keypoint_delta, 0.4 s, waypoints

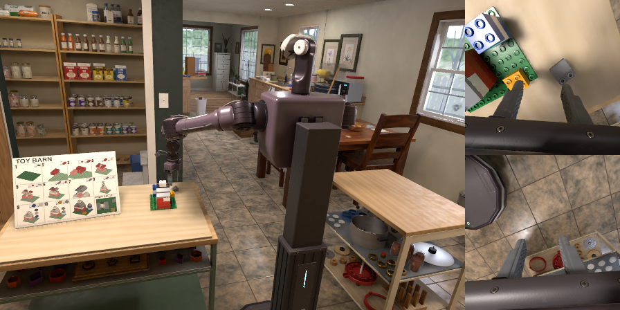R 345 666 1702, 0 100 0, 2 0 100, 44. L -282 705 1525, 0 100 0, 32 -1 95, 50. Base. Camera 789, 2 33 94, 100 -5 0

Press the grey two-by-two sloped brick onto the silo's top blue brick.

R500500500 L501505530454501498548499499
